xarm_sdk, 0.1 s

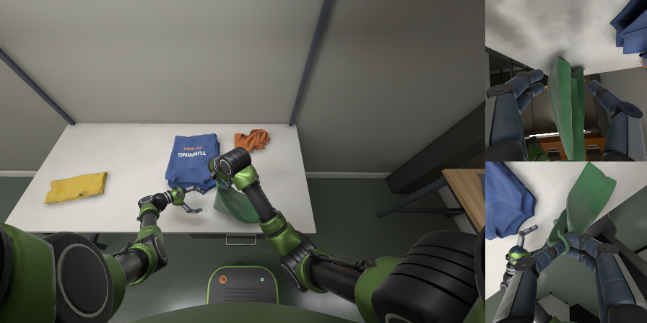R 462 82 1108, 0 0 -100, -56 -83 0, 0, tips 0 -8 144, 12 9 146, -12 7 144. L 470 212 889, 0 -83 -55, 96 -15 22, 68, tips 0 43 146, 12 -42 147, -12 -42 147. Base. Head 0 57. Camera 103 2 1831, 54 0 -84, 0 -100 0
right.set_servo_cartesian([461.9, 82.5, 1108.1, -179.9, -0.1, -34.1])
right.set_gripper_position(0)
right.move_thumb(0.0, -7.7, 144.5)
right.move_index(11.5, 8.7, 145.8)
right.move_middle(-11.5, 7.2, 144.2)
left.set_servo_cartesian([469.6, 211.8, 889.0, 158.6, 53.5, 63.7])
left.set_gripper_position(456)
left.move_thumb(0.0, 42.8, 145.6)
left.move_index(11.5, -42.0, 146.8)
left.move_middle(-11.5, -41.8, 146.9)
base.move(0.0, 0.0, 0.0)
head.move(0.0, 57.3)

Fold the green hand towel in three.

right.set_servo_cartesian([462.0, 82.5, 1108.2, -179.9, -0.2, -34.0])
right.move_thumb(0.0, 19.2, 127.6)
right.move_index(11.5, -13.1, 134.6)
right.move_middle(-11.5, -10.7, 135.4)
left.set_servo_cartesian([467.6, 164.6, 870.1, 158.5, 53.3, 63.8])
left.set_gripper_position(461)
left.move_thumb(0.0, 43.2, 145.6)
left.move_index(11.5, -42.7, 146.8)
left.move_middle(-11.5, -42.5, 146.9)
